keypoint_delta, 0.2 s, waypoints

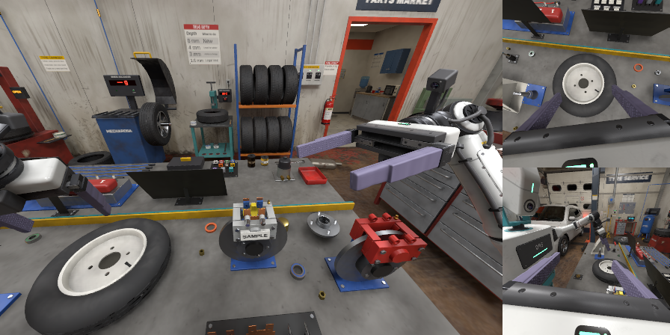R 120 122 242, -95 17 -26, -24 13 96, 128. L -404 272 272, -20 90 40, 92 4 39, 125. Base. Head -5 29. Camera 1388, 0 48 88, 100 0 0

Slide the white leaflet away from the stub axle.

R500500500499500500500500500 L470507498430498492515488501 B500500500
